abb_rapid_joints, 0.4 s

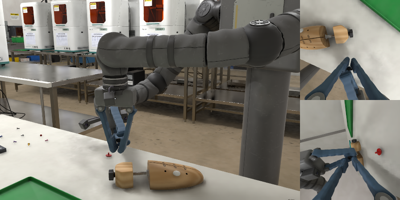R joints 23 31 -31 84 -78 57 -5, 584 -71 873, 32 94 -12, -11 -9 -99, 13. L joints 75 -2 -82 53 -139 106 61, 609 -57 856, -1 -1 -100, 65 -76 0, 4. Camera 975 562 1160, -59 -77 -24, -79 61 0
T_ROB_R: MoveAbsJ [22.6,30.7,-30.8,83.8,-77.7,57.2,-4.6], vmax, fine, tool0;
T_ROB_R: g_MoveTo 13.0;
T_ROB_L: MoveAbsJ [75.5,-1.9,-82.4,52.9,-139.1,106.2,61.4], vmax, fine, tool0;
T_ROB_L: g_MoveTo 4.2;

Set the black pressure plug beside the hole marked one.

T_ROB_R: MoveAbsJ [21.2,32.0,-30.1,85.7,-77.3,57.2,-4.3], vmax, fine, tool0;
T_ROB_L: g_MoveTo 0.0;
